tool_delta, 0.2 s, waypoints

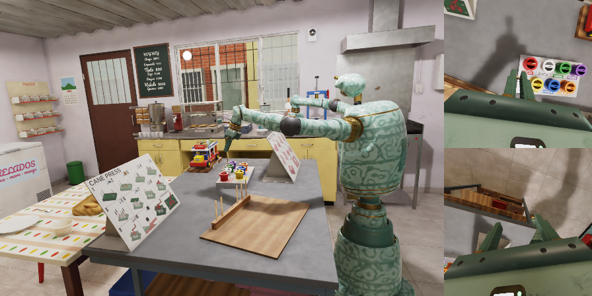R 557 335 2094, 0 100 0, 97 0 24, 69. L 3 316 1409, -38 91 15, 33 -2 95, 9. Base. Camera 1413, -1 21 98, 100 7 0

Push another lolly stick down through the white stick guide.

R500500500500500500500 L517550507502500497491 B500500500
